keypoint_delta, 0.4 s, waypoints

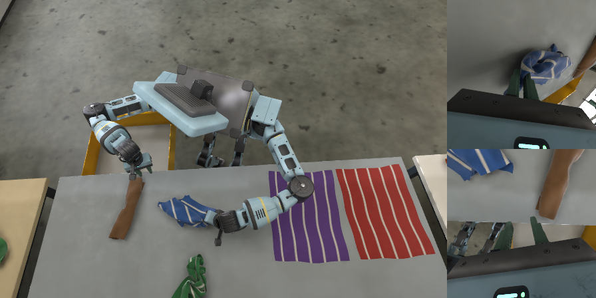R -419 1059 419, 1 100 -7, -95 -1 -30, 37. L -127 1154 214, -49 85 18, -80 -52 29, 9. Base. Camera 2000, -4 89 45, 100 5 0

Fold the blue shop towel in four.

R557515463504499489490500525 L507503498497497501488494504 B500500500
